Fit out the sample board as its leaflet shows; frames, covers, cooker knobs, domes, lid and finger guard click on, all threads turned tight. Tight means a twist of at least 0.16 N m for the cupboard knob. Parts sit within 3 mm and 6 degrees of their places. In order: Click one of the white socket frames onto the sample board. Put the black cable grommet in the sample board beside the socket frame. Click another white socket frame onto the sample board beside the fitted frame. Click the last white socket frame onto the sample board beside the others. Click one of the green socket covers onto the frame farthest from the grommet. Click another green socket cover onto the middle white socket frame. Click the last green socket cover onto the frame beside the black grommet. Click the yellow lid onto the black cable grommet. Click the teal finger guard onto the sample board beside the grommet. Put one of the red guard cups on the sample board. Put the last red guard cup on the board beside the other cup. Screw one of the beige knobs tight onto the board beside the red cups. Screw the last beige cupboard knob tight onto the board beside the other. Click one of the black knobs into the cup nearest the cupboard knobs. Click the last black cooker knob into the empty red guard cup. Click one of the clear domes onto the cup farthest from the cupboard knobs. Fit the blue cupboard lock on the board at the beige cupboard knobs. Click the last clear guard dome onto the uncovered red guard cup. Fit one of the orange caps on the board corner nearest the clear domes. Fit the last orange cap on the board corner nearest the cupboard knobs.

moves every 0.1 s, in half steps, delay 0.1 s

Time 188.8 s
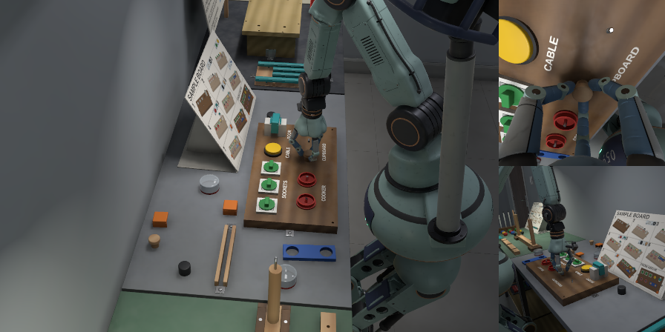C541 R550801606500600500597500475025t500480645i520508646m484512645e560655585

R498478499500496500500t500496500i503503500m496502500
R489460492500488500500t500488500i509507500m489505500
R456458469500468500500t500489501i508507500m489504501
R422466444500448500500i506505501
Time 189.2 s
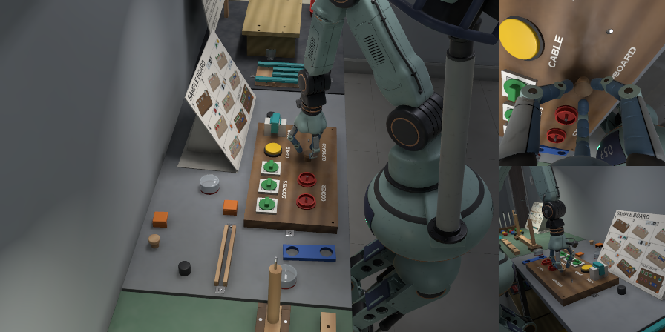C541 R549797606500600500598500479036t500474646i524512646m479515645e562651581

R403478429498430499500m496501501
R395490426498420499500
R397498427499416502500
R400502430499414502500
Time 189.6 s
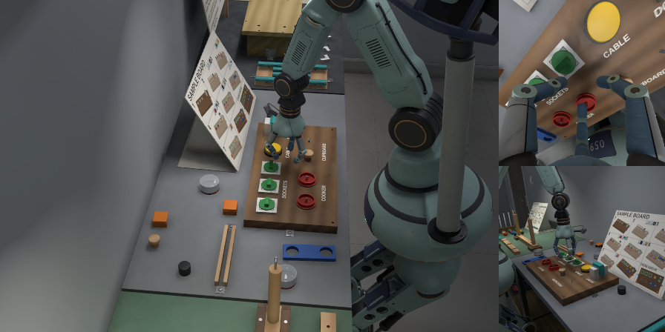C541 R533792594501600501598499520052t500466646i530517647m471517646e558650570

R405502431497414500500
R408502433497412500500
R408502436499412502500
R410500437499412502500t500499500
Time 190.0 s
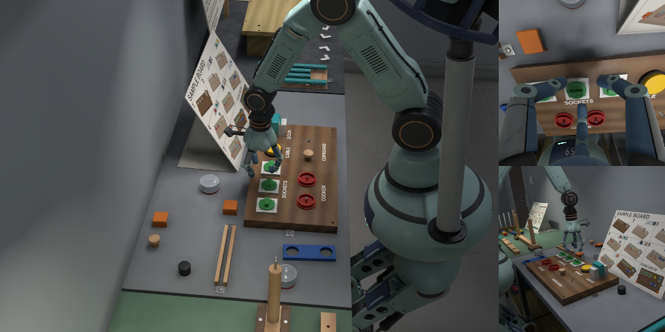C541 R509792577501600501560499580052t500466646i530517647m471517646e550654562

R414500438499414502500
R416502439499414502500
R414502438497412500500
R411500438497412500500
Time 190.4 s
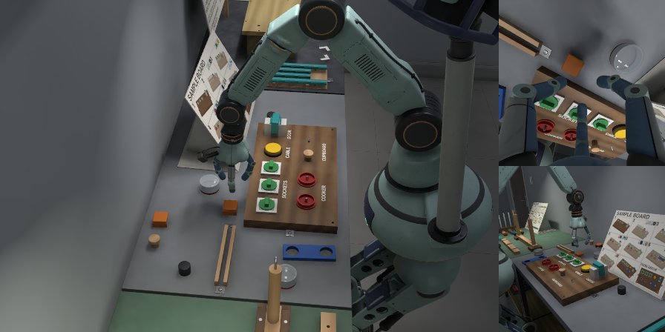C541 R490792564501600501499499600053t500465646i530517647m471517646e542660556

R410500437499414502500
R411502435499414502500
R408502433499414502500
R402502431499414502500
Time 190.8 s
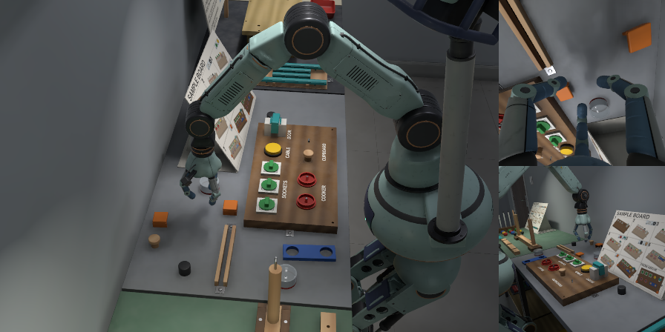C541 R473792552501600500445500583053t500465646i530517647m471517646e533669550

R400502430500418500500
R399506428499420502500
R409518434499432502500
R425528446500448503500
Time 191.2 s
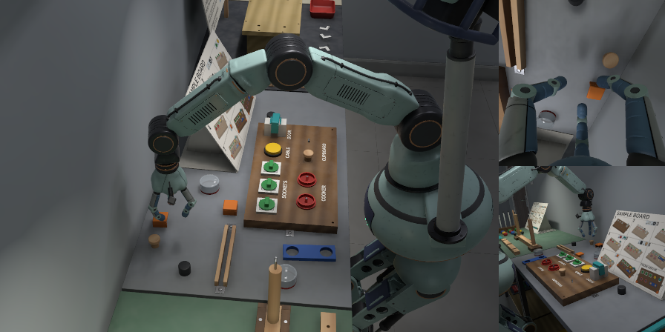C541 R449793535502600500404502527053t500465646i530517647m471517646e523686542

R454534468500468503500
R480534487499484502500
R494522498499494502500
R497510500
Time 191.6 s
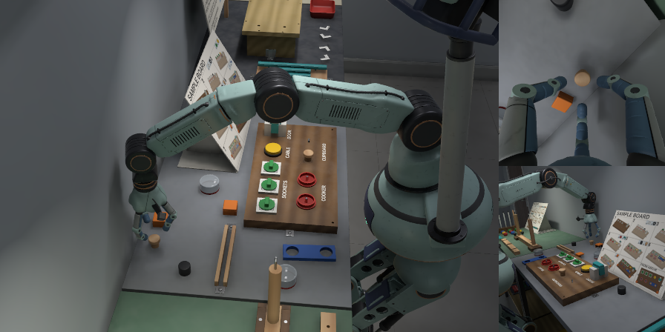C541 R439799527502600501400502500053t500465646i530517647m471517646e517702537

hold
R500502500
hold
hold
